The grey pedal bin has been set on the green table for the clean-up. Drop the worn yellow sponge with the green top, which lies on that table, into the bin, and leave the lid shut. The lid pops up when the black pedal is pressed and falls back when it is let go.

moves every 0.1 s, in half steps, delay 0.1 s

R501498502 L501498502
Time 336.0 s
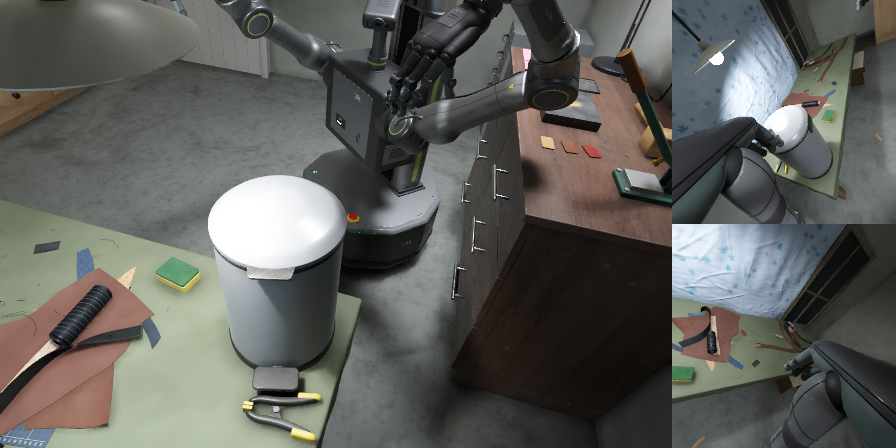C543 R399584500500600500413500451114t518487647i525624648m505625649r485625645l467623622e443593566 L545584427500600500587500549114t518513647i525376648m505376649r485375645l467377622e623587466

L506500518504502499500t500497501i500504501m500504500r500504500l500503501
L513504540511508498500t500493501i500507501m500507500r500507500l500505503
L519508573519514496500t500490501m500510500r500510500l500507504
L523514600528520494500t500495500i500504500m500505500r500505500l500506503
L527516620534522494500t500497500i500504500m500505500r500505500l500501501
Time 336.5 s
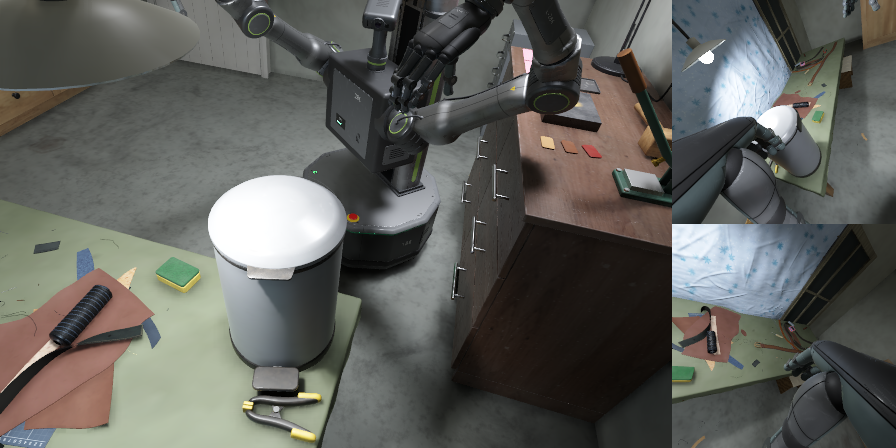C543 R399584500500600500413500451114t518487647i525624648m505625649r485625645l467623622e443592566 L547585435501600508590495544102t518504648i525383650m505384649r485384645l467383626e624588465

L527518628536524494500t500498500i500504500l500501500
L526520630538526495500t500491501m500503500r500502500
L526522632541528493500t500499500i500499500m500501500l500500501
L524522631541528493500t500496500i500502500m500502500
L522524629541528491500t500503499i500500499m500499500l500501501
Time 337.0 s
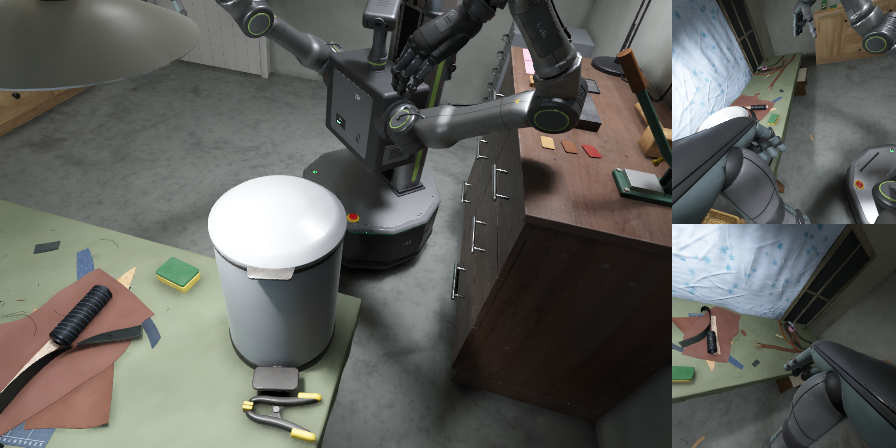C543 R399584500500600500413500451114t518487647i525624648m505625649r485625645l467623622e443592566 L553590467510593536596482521094t518499649i525387650m505388649r485387645l467385626e628599457

L514522612535526492500i500501500m500499500l500501500
L505520590529522492500i500499500m500499500
L499516574524518494500
L495516565522514495500l500501501
L491516553517512496500l501502501e404558405
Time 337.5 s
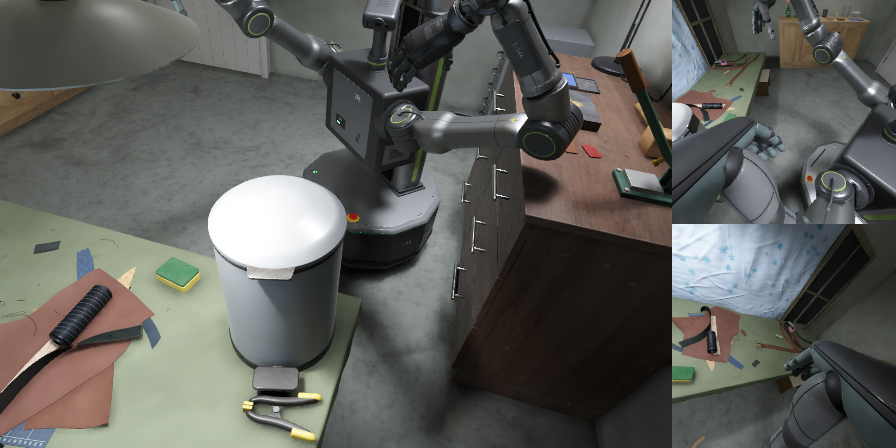C543 R399584500500600500413500451114t518487647i525624648m505625649r485625645l467623622e443592566 L555595486521584550597475502096t518501648i525387649m505387649r485387645l467386626e623607448

L484512541511508497500l500501501e369556394
L478508532507506498500l500499500e374540416
L476506529505506497500e406522446
L478508530e438512468
L479510528504504499500e454510479
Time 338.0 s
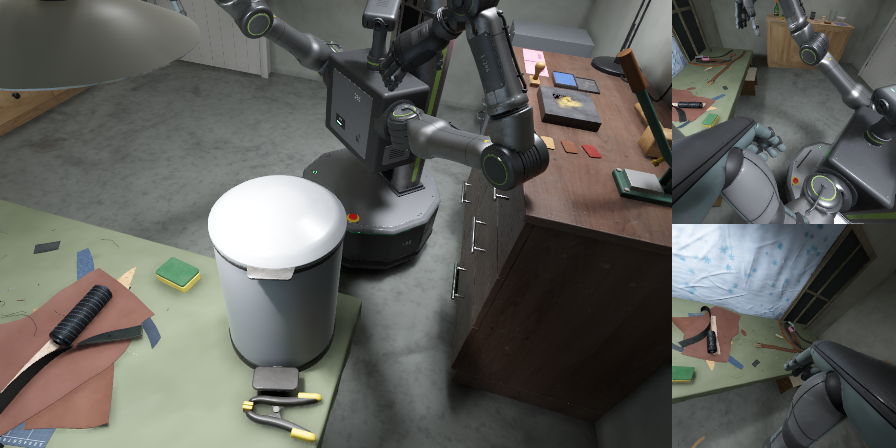C543 R399584500500600500413500451114t518487647i525624648m505625649r485625645l467623622e443592566 L552598494526580555596473494096t518501648i525387649m505387649r485387645l467387627e601616430

L477510525504504499500e459510482
L473512526504504499500
L445524532
R501500504 L413538537500498502500
L387550532499492506500
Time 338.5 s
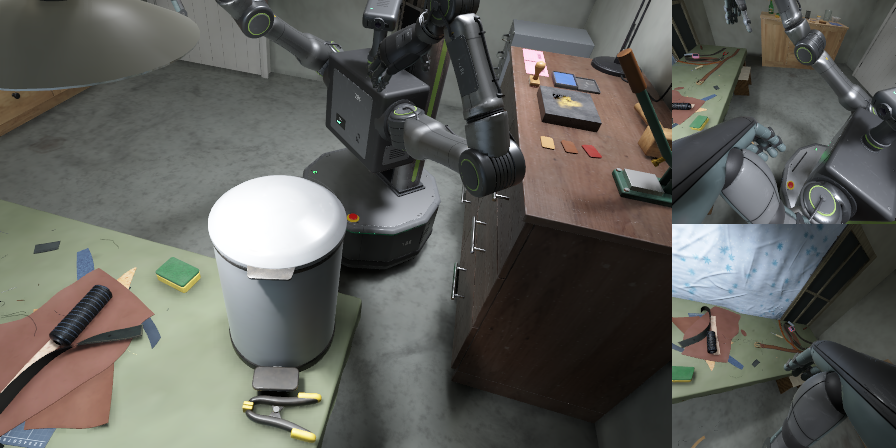C543 R399583500500600500413500451114t518487647i525624648m505625649r485625645l467623622e443592566 L544602500528578556596472491096t518501648i525387649m505387649r485387645l468387628e588618425

L381552523496488507500
L380554510495486511500
L381554500494484515500
L381558490492482517500
L381558482492480517500
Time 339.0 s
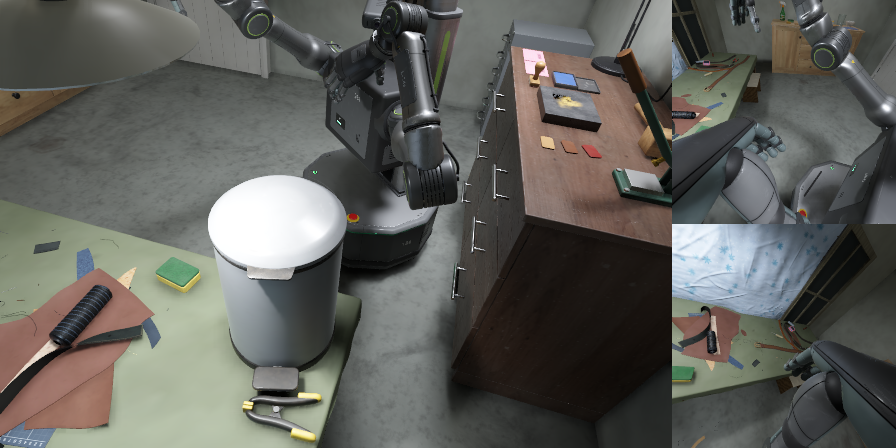C543 R399584500500600500413500451114t518487647i525624648m505625649r485625645l467623622e443593566 L515615502516582555598480502096t518501648i525387649m505387649r485387645l468387628e553628419

L383558474491480519500
L384558468491478519500
L388560461491478519500
L390560455491478519500
L393560449491478519500
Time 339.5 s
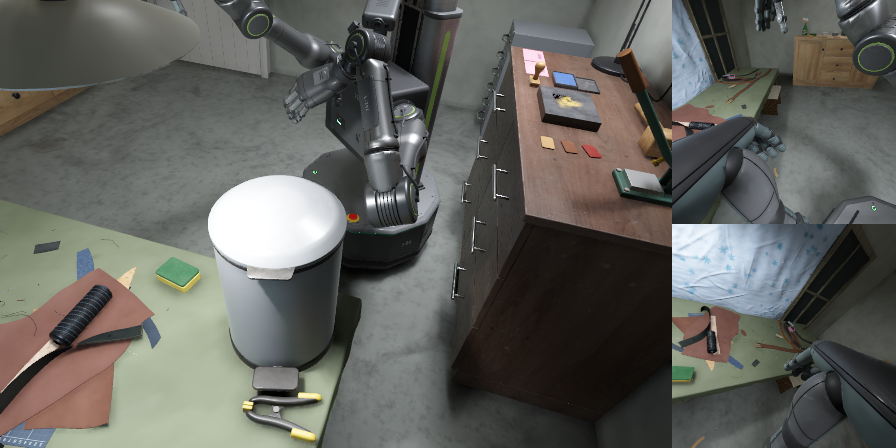C543 R399584500500600500413500451114t518487647i525624648m505625649r485625645l467623622e443593566 L491627496500586552598491515096t518501648i525387649m505387649r485387645l468387628e539641419

L394560444492476517500
L397560440492474517500
L398560436490474516500
L401560433490474514500
L401560431491474512500
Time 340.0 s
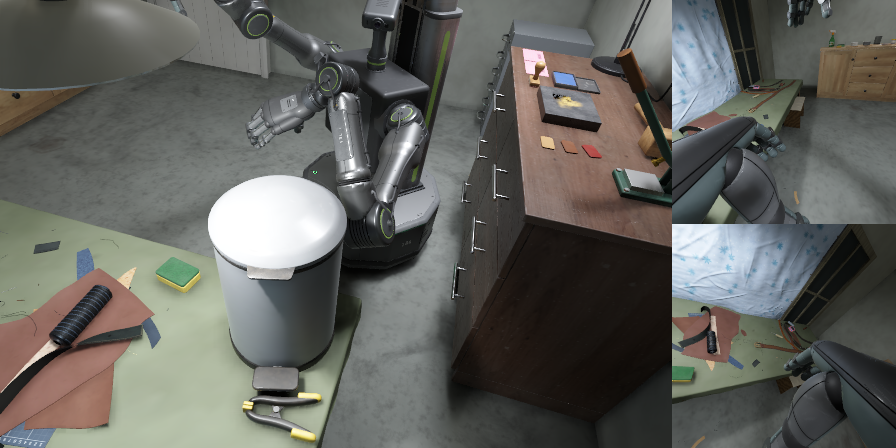C543 R399584500500600500413500451114t518487647i525624648m505625649r485625645l467623622e443593566 L467641483481587546595504532096t518501648i525387649m505387649r485387645l468387628e529661421

L402560429491474510500
L402560427490472508500
L405562424490472506500
L408564422489470503500
L410564421490470500500
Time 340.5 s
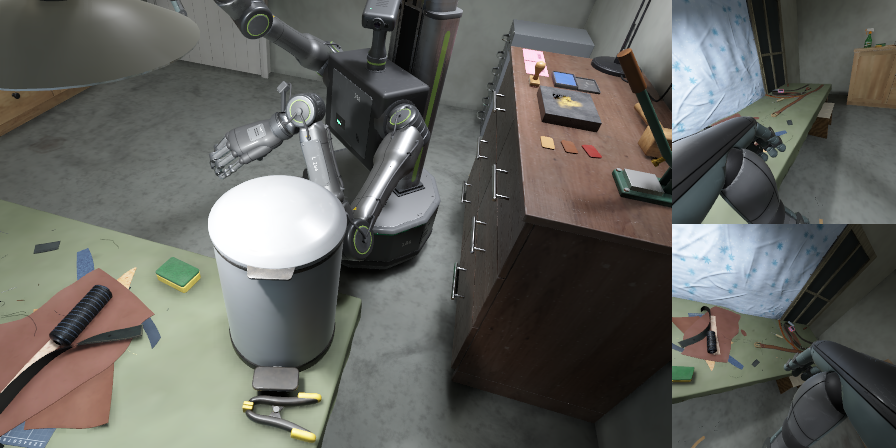C543 R399584500500600500413500451114t518487647i525624648m505625649r485625645l467623622e443593566 L442655465467588535586512550096t518501648i525387649m505387649r485387645l468387628e517684431

L413566419490468498500
L415566418489466493500
L418570414488466489500
L425572412487464485500
L432576407488462481500
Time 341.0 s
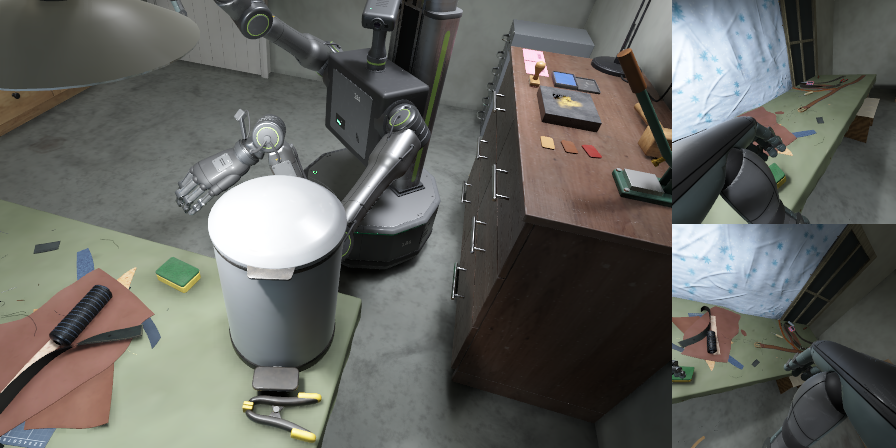C543 R399584500500600500413500451114t518487647i525624648m505625649r485625645l467623622e443593566 L424668448465591523574512567096t518501648i525387649m505387649r485387645l468387628e507694441

L441576405489460479500
L450574408487460476500
L460566418489462477500
L469554431489466479500
L478542447492474484500
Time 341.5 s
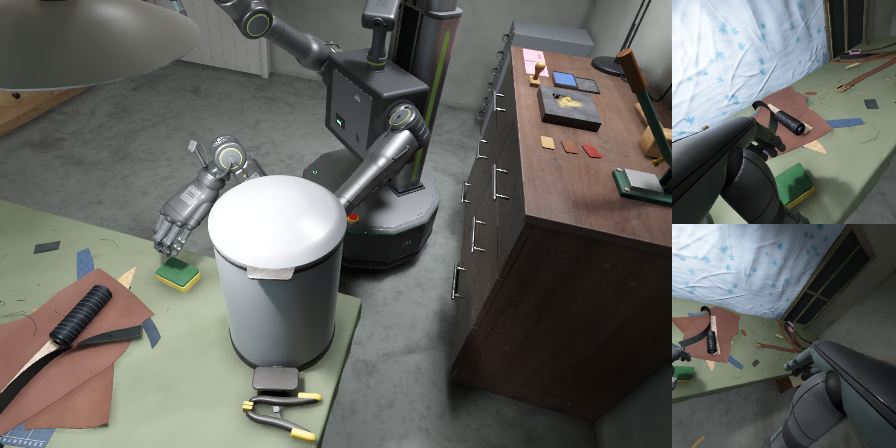C543 R399584500500600500413500451114t518487647i525624648m505625649r485625645l467623622e443593566 L413684428476597509554505584096t518501648i525387649m505387649r485387645l468387628e497698451

L485532461493482486500
L492518475494488492500
hold
hold
hold
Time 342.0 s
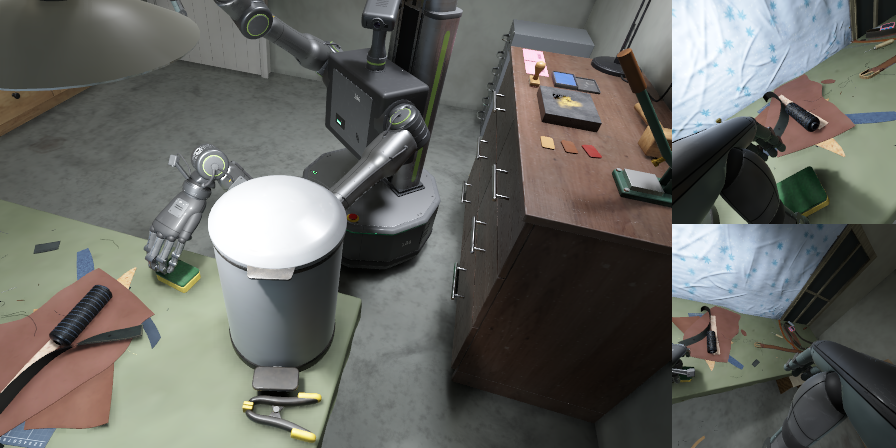C543 R399584500500600500413500451114t518487647i525624648m505625649r485625645l467623622e443593566 L410690421483598503544505589096t518501648i525387649m505387649r485387645l468387628e492697455

hold
hold
hold
L501496502
L501494502
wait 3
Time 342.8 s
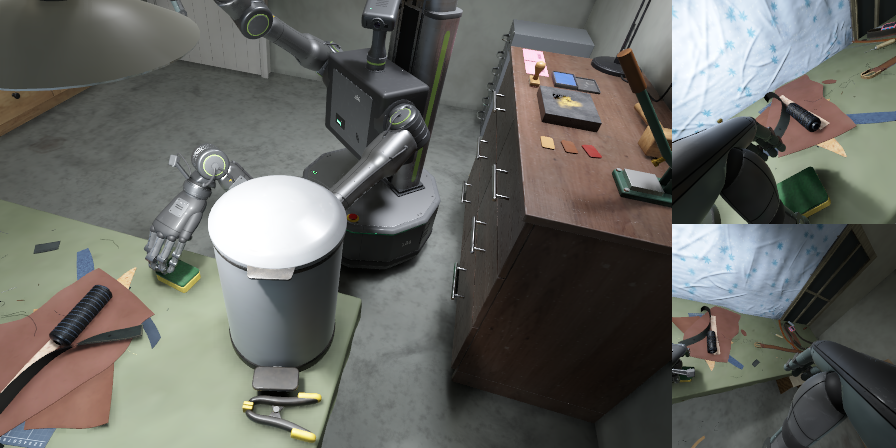C543 R399584500500600500413500451114t518487647i525624648m505625649r485625645l467623622e443592566 L410690421483598503544505590096t518501648i525387649m505387649r485387645l468387628e492697455

hold
L499514496500502500500
L496534493
L496560493
L497572497
L500574500
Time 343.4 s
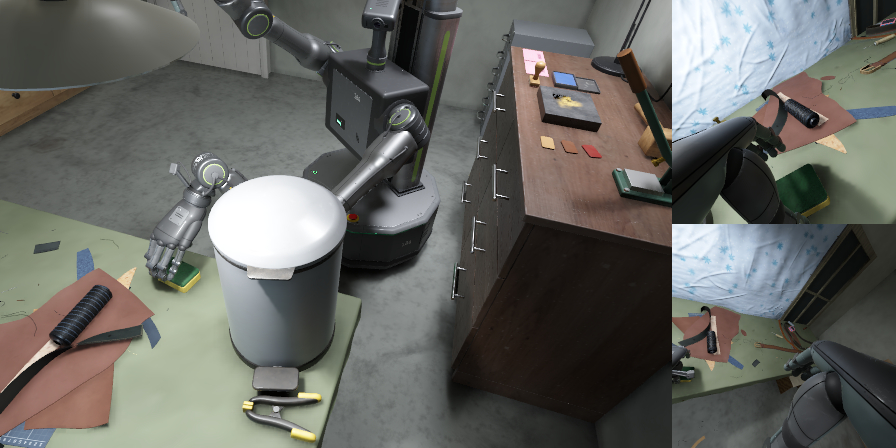C543 R399584500500600500413500451114t518487647i525624648m505625649r485625645l467623622e443592566 L409698420483599503545505589096t518501648i525387649m505387649r485387645l468387628e494702456

L501564502500500500500
L501548502
L501532502
L500516500
hold
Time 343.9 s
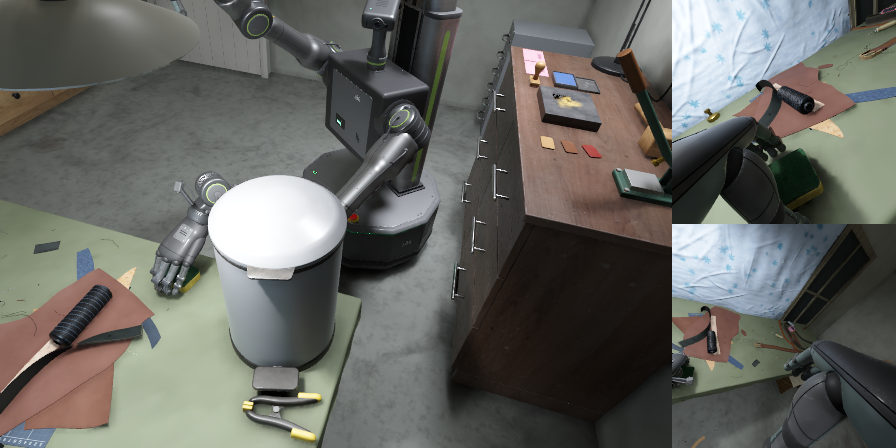C543 R399584500500600500413500451114t518487647i525624648m505625649r485625645l467623622e443592566 L409709420483599503545505589096t518501648i525387649m505387649r485387645l468387628e497709459

hold
L501498502
hold
Lt501493501i500502501m500506500r500505500l498501501
Lt501489501i501495499r499506501l497499500
Lt501489501i502495499m499504500r498506500
Lt501490501i502495499m499503501r498506500l498499500
